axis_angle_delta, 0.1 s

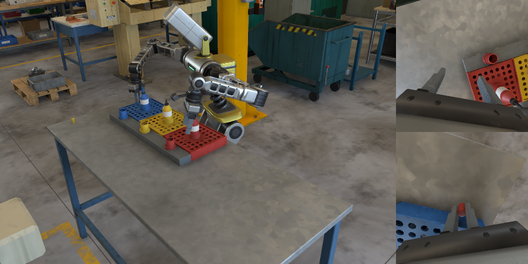R 371 -274 38, 0 1 -100, -70 -72 -1, 17. L 323 485 202, 25 -5 -97, -21 -98 0, 75. Base. Camera 757 1774 904, -31 -82 -47, -93 37 -4

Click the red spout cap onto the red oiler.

right position: 0.1 0.1 4.0; gripper: 1.0
